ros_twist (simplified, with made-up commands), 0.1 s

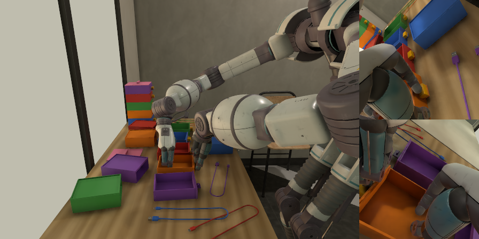R 666 84 24, -1 0 -100, 0 100 0, 3, tips 21 42 153, 24 76 155, 8 55 93. L 551 107 48, 21 -2 -98, -10 99 -4, 17, tips 21 -31 153, 23 -82 154, 9 -55 92. Base. Camera 591 970 509, 3 -95 -31, -100 -2 -3

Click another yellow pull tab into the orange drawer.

right_twist: {linear: {x: 0.000, y: 0.000, z: 0.000}, angular: {x: 0.00, y: 0.00, z: 0.00}}
right_gripper: {position: 0.004}
right_thumb: {thumb_x: 0.000, thumb_y: 0.000, thumb_z: 0.000}
right_index: {index_x: 0.000, index_y: -0.011, index_z: 0.007}
right_middle: {middle_x: 0.000, middle_y: 0.000, middle_z: 0.000}
left_twist: {linear: {x: 0.000, y: 0.000, z: 0.000}, angular: {x: 0.00, y: 0.00, z: 0.00}}
left_gripper: {position: 0.022}
left_thumb: {thumb_x: 0.000, thumb_y: 0.000, thumb_z: 0.000}
left_index: {index_x: 0.000, index_y: 0.000, index_z: 0.000}
left_middle: {middle_x: 0.000, middle_y: 0.000, middle_z: 0.000}
cmd_vel: {linear: {x: 0.000, y: 0.000}, angular: {z: 0.00}}
